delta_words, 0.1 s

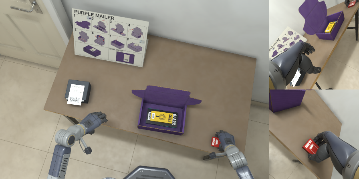R 443 1484 191, 0 100 -2, 0 2 100, 46, tips 16 16 124, 21 79 125, 3 75 125, -13 72 122, -28 73 109. L -190 1344 255, 10 99 10, -71 14 -69, 69, tips 15 -5 125, 21 -88 125, 4 -88 125, -12 -89 122, -28 -91 109. Base. Camera 2279, -1 95 32, 100 1 0

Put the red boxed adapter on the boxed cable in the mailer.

R up 6 tipaway 0 close 15t501528494i500483497m500489497r500496499l500500500 L right 0 open 1t500500500i500500500m500500500r500500500l500499500 B500500500
